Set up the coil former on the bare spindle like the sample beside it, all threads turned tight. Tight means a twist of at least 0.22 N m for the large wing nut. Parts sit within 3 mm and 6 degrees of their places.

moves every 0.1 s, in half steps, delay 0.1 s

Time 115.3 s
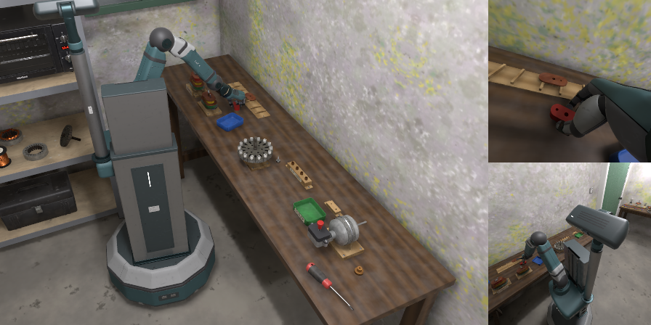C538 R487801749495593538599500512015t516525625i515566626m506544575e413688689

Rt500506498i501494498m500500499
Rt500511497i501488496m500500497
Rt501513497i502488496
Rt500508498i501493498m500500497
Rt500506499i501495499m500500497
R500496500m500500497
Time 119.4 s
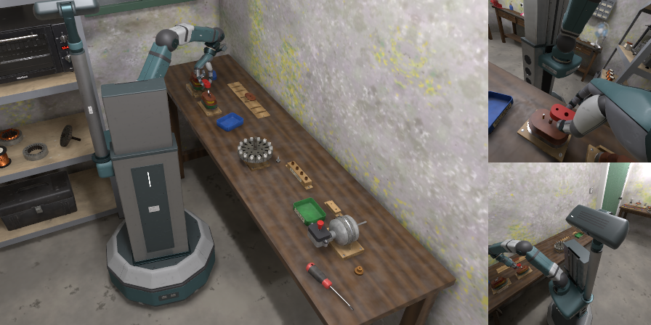C538 R449770751519592466411502454013t516526624i515564625m507545563e414700714

R510502482500504500500
R519504466500506503500
R517510469500506503500
R509514481
R501512493
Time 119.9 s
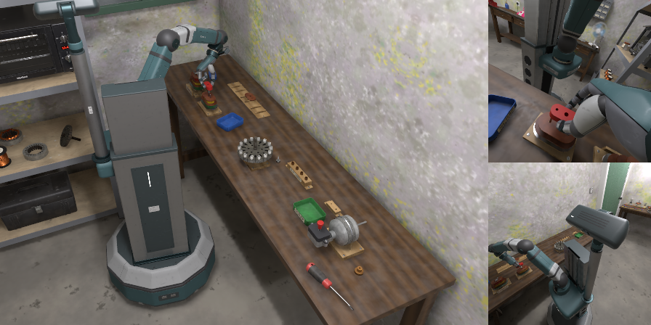C538 R452772746517593466410501457014t516526624i516565625m507545564e415699712

hold
hold
R500500500500500500500
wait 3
R499500501
hold
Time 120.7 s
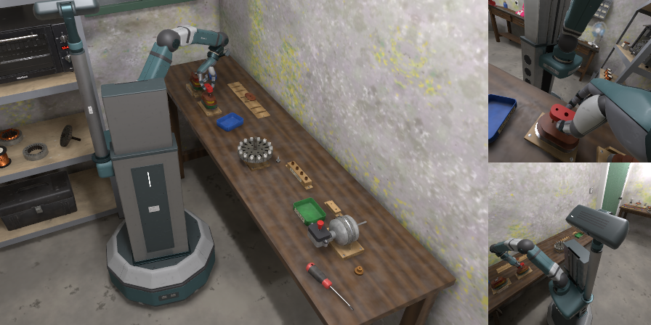C538 R452773745516593466409501458014t516526624i516565625m507545564e416699711

hold
hold
R500502500
R500506500
R500510500
R500512500
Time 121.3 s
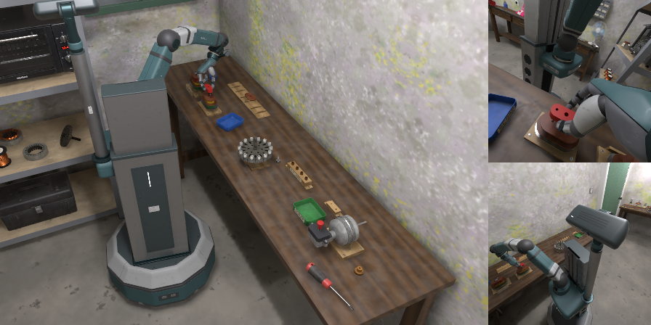C538 R452774745516593466409501458014t516526624i516565625m507545564e416699711

R500514500
R500516500
R500514500
R500512500
R500510500
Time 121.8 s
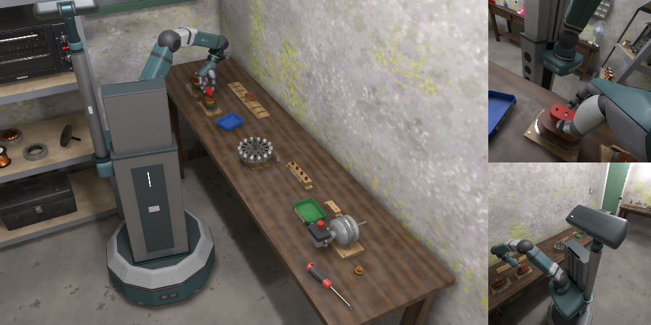C538 R452778745516593466409500458014t516526624i516565625m507545564e416700712

R500508500
hold
R500502500
hold
hold
R500508500
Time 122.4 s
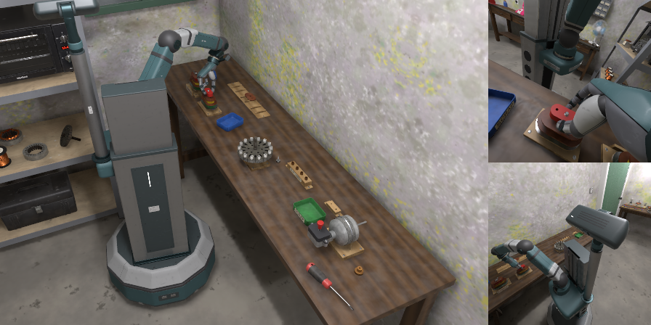C538 R452779745516593466409501458014t516526624i516565625m507545564e417701713

R500514500
R500516500
R500512500
R500508500
hold
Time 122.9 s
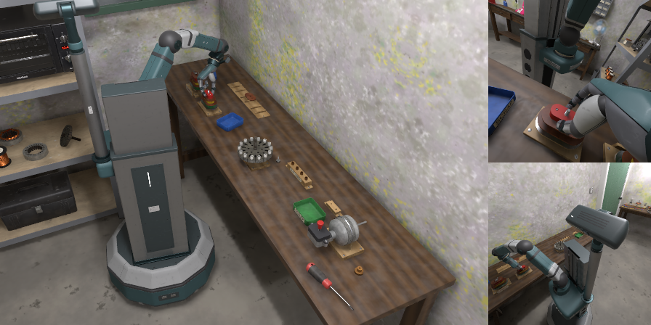C538 R452782745516593466409500458014t516526624i516565625m507545564e417701713

hold
hold
R500498500t500503499i500497499
Rt500499500i500499500
R500496500t500498500i500502500
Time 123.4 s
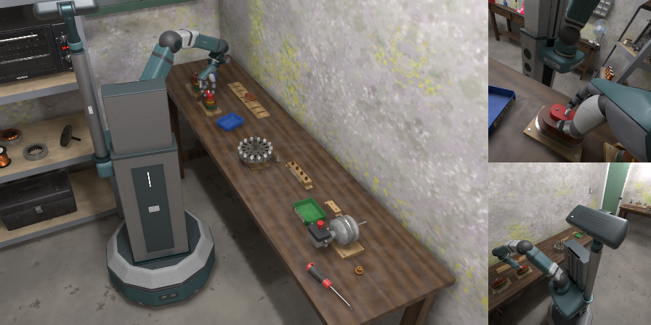C538 R452783745516593466409500458014t516526624i515565625m507545564e417702713

R501492501t500496500i500504500
R504472504500504494500t500490500i500512500m500499503
R509454508500514484500t500484500i500521499m500499506
R519448517500530470500t500487500i500516500m500499507
R528452525499544459500i500508500m499500506
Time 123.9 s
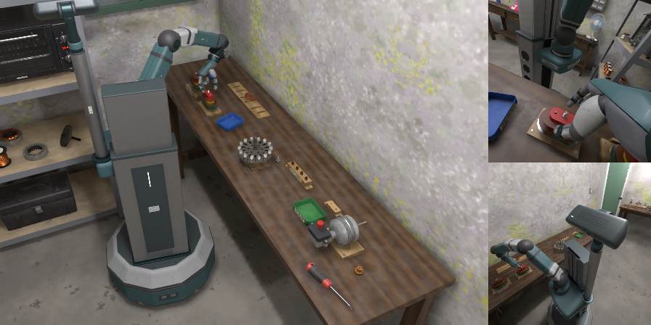C538 R454776747521591465407508464035t515513624i515582625m507544568e416700712

R534456530500554455500m499500505
R534460530503556454500
R536466532506558457500m500500502
R537472530506560460500
R539478529508562464500
